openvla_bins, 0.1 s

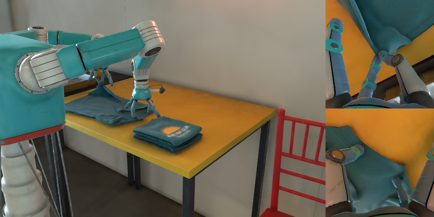R -89 24 1403, 0 93 36, -64 28 -71, 71, tips 0 -42 123, 96 0 108, 0 42 123, -96 0 109. L -323 -136 1682, -1 94 33, -53 27 -80, 0, tips 0 6 125, 76 0 122, 0 -5 127, -82 0 120. Base. Camera 534, -1 -93 -36

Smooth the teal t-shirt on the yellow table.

128 128 128 128 128 128 146 128 128 128 128 128 128 128 128 128 128 128 128 126 127 126 135 129 123 0 128 128 128 128 128 128 128 128 128 128 128 128 128 128 128
